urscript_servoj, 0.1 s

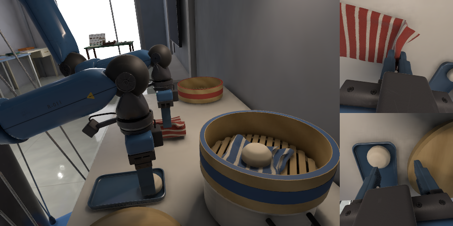R joints -6 1 104 0 -105 -6, 436 -180 86, 0 0 -100, 21 -98 0, 68. L joints -15 9 91 5 -98 22, 480 92 70, 1 -8 -100, 11 -99 8, 10. Torso joints 713. Base. Camera 512 -518 390, -3 91 -42, 100 -1 -9
servoj([-0.1012, 0.0094, 1.8180, -0.0029, -1.8255, -0.1123]) # right
rq_move(72) # right
servoj([-0.2574, 0.1558, 1.5881, 0.0810, -1.7142, 0.3782]) # left
rq_move(227) # left
set_torso([0.713])
set_base([0.000, 0.000, 0.0000])

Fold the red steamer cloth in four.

servoj([-0.0715, 0.1005, 1.6754, 0.2461, -1.7315, 0.2247]) # left
rq_move(241) # left
set_base([0.000, 0.000, -0.0001])
